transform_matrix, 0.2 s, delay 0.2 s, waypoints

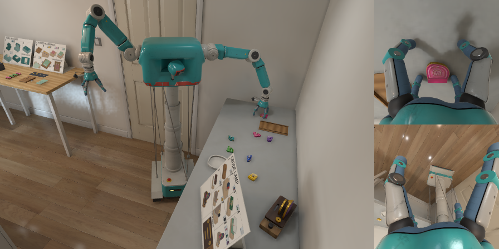R 201 -527 328, 0 2 -100, -86 50 1, 126, tips 0 -73 123, 96 0 109, 0 72 123, -95 0 110. L 95 714 18, -4 -5 -100, -98 -19 5, 100, tips 0 57 123, 57 0 124, 0 -56 124, -56 0 123. Base. Camera 1695 -75 1058, -82 10 -57, 10 99 2
right matrix: -0.504 -0.863 0.002 0.201 -0.863 0.504 0.017 -0.527 -0.015 0.007 -1.000 0.328; gripper: 0.126; thumb: 0.000 -0.073 0.123; index: 0.096 0.000 0.109; middle: 0.000 0.072 0.123; ring: -0.095 0.000 0.110
left matrix: 0.189 -0.981 -0.040 0.095 -0.981 -0.187 -0.054 0.714 0.045 0.049 -0.998 0.018; gripper: 0.100; thumb: 0.000 0.057 0.123; index: 0.057 0.000 0.124; middle: 0.000 -0.056 0.124; ring: -0.056 0.000 0.123
base: 0.000 0.000 0.000

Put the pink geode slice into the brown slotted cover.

right matrix: -0.504 -0.863 0.001 0.201 -0.863 0.504 0.017 -0.527 -0.015 0.007 -1.000 0.328; index: 0.097 0.000 0.109; middle: 0.000 0.073 0.123; ring: -0.097 0.000 0.108
left matrix: 0.186 -0.982 -0.040 0.094 -0.981 -0.184 -0.053 0.714 0.044 0.049 -0.998 0.015; index: 0.057 0.000 0.123; ring: -0.057 0.000 0.123
base: 0.001 0.000 0.000
